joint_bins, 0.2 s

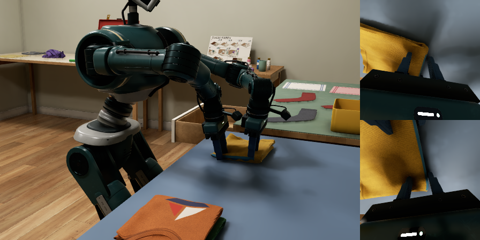R joints 95 19 -116 117 -110 61 -76, 369 -17 818, 19 12 -97, 1 -99 -12, 42. L joints 74 2 -81 69 74 -100 -114, 474 -18 845, -8 12 -99, 0 -99 -12, 42. Torso joints 353. Base. Camera 748 -1248 1262, -38 89 -25, 92 40 1

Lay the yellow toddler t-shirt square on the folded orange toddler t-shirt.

128 128 128 128 128 128 128 97 126 128 127 127 126 131 127 97 128 128 128 128
